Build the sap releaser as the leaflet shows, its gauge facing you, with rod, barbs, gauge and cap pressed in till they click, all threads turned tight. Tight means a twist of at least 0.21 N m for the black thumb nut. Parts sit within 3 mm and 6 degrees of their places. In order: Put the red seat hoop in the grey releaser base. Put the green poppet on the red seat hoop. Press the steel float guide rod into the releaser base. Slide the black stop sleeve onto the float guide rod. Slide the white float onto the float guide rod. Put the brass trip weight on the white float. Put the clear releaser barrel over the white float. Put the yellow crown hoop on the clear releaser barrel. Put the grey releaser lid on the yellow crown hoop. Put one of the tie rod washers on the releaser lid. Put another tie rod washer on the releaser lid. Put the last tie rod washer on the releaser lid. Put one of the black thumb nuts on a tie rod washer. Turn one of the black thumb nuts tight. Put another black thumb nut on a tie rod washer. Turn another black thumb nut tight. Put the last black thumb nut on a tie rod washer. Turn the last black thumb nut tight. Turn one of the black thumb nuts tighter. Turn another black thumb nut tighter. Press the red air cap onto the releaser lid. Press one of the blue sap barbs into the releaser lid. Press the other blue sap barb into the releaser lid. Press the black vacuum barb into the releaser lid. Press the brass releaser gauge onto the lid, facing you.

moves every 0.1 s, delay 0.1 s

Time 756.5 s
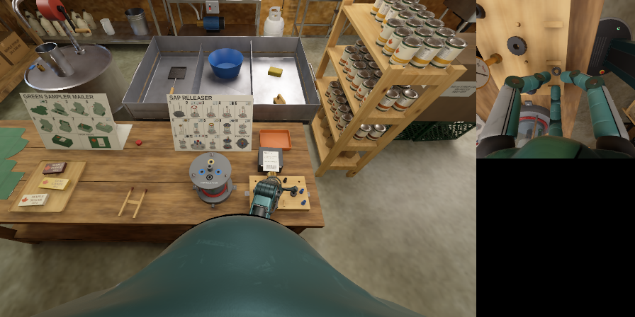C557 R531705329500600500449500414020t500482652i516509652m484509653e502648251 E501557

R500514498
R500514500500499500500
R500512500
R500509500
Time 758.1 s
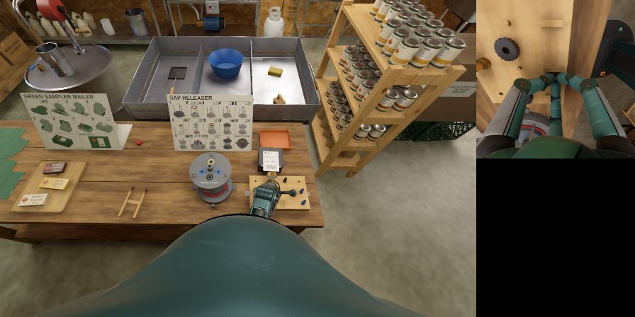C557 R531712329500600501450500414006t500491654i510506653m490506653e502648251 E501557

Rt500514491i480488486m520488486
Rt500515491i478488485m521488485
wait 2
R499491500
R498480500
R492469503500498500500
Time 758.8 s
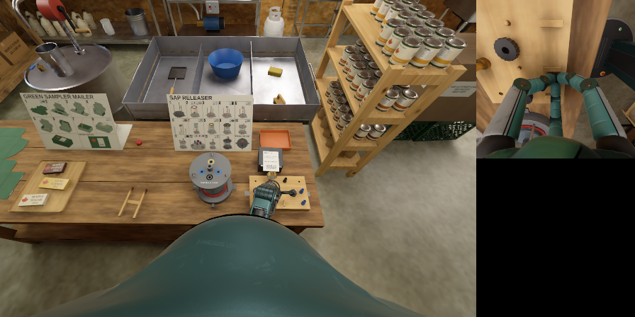C557 R531711328500600500450500414006t500491652i510506653m490506653e502648251 E501557

R484462506499496500500
R478454509499494500500
R474448511500493500500
R473446512500493500500
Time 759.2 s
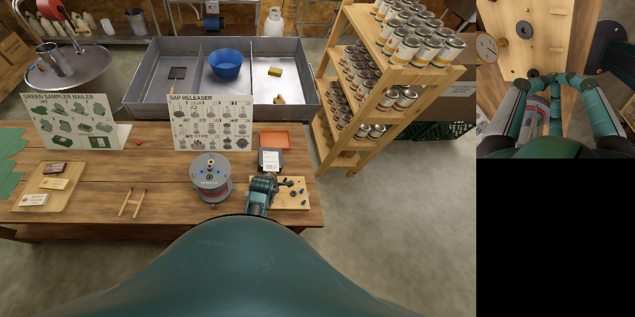C557 R525695331500600500454500411006t500490652i510506653m490506653e501648252 E501557

R474447511499493501500
R476451510499493501500
R477458509500493501500
R475468510500493500500
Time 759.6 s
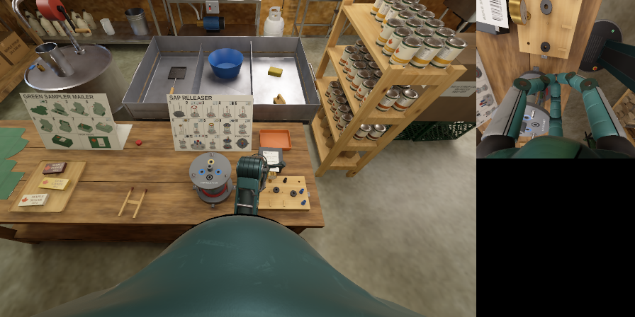C557 R514673335500600500464500407006t500490652i510506653m490506653e502647261 E501557

R471478512499492500500
R463489515499490501500
R457498518500488501500
R461506516500489500500
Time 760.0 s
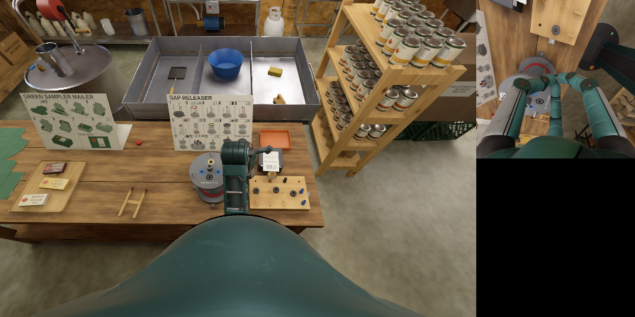C557 R501663340500600500476500403006t500490652i510506653m490506653e499645271 E501557

R471513511500492500500
R484515507500496501500
R494515502500498501500
R499509500
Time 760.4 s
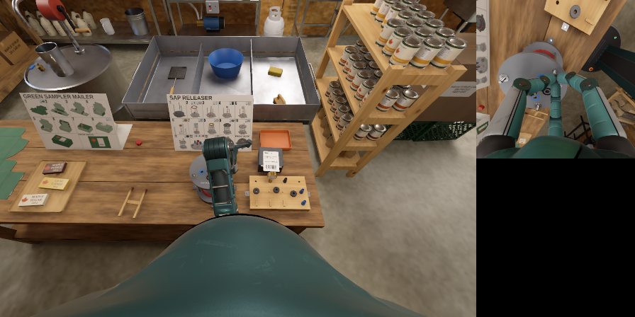C557 R488667346501600499488500401006t500490652i510506653m490506653e496644273 E501557

hold
R500500500
hold
hold
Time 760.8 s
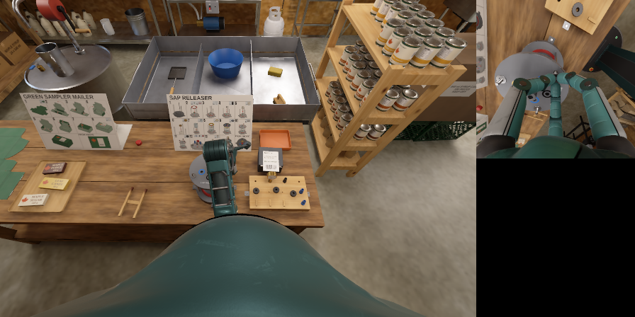C557 R488670346500600500489500401006t500490652i510506653m490506653e496644272 E501557

R500501500501500500500
R500503500
R500504500
R500504500
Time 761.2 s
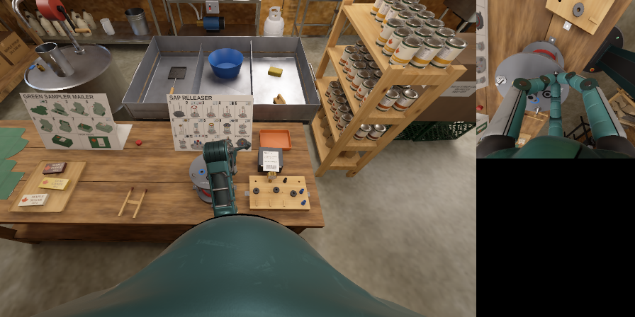C557 R488670346500600501489501401006t500490652i510506653m490506653e496644271 E501557

R500504500
R500504500
R500504500
R500505500
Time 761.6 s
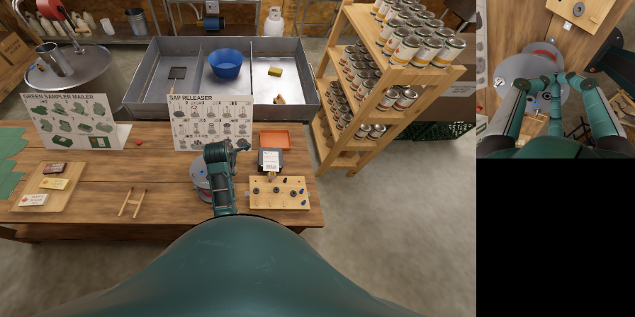C557 R488671346500600501489501401006t500490652i510506653m490506653e496645271 E501557

hold
hold
R501504500
R502504500
R502503501
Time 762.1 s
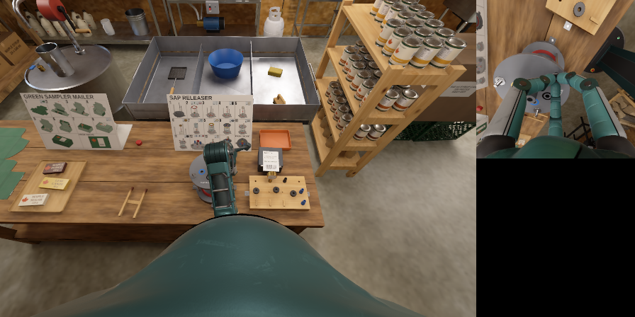C557 R488671346500600501489501401006t500490652i510506653m490506653e496645271 E501557

R501503501
R500503502
R499503501
R498503501
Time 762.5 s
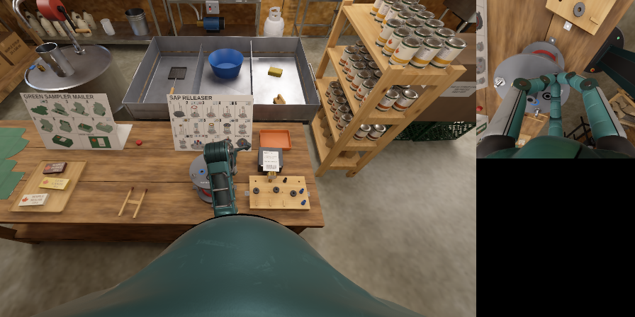C557 R488671346500600501489501401006t500490652i510506653m490506653e496644271 E501557

R498503500
R498503499
R498503498
R499503497
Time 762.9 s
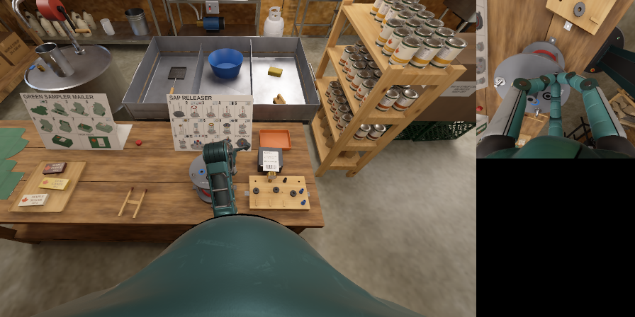C557 R487671346500600501489501401006t500490652i510506653m490506653e496644271 E501557

R501503497
hold
R502503499
R503503500
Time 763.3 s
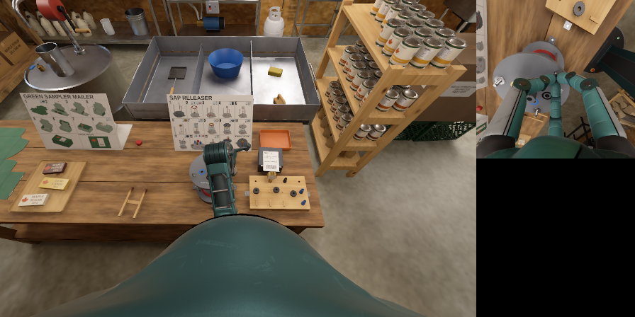C557 R488671346500600501489501401006t500490652i510506653m490506653e496645270 E501557

hold
R501503501
R500503501
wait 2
R501503501
